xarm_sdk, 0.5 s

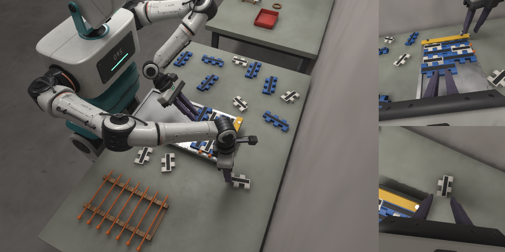R 637 -93 909, 17 5 -98, 26 -96 0, 56. L 413 69 933, 70 2 -71, 3 -100 0, 18. Base. Camera 716 -577 1827, -27 53 -80, 90 45 0
right.set_servo_cartesian([636.9, -93.1, 908.6, -179.9, -10.0, 15.3])
right.set_gripper_position(374)
left.set_servo_cartesian([412.9, 69.3, 932.9, -179.8, -44.8, 1.4])
left.set_gripper_position(121)
base.move(0.0, 0.0, 0.0)

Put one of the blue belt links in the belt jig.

right.set_servo_cartesian([636.8, -93.2, 908.7, -179.9, -10.0, 15.3])
left.set_servo_cartesian([416.0, 69.2, 920.6, -179.8, -44.9, 1.4])
left.set_gripper_position(195)
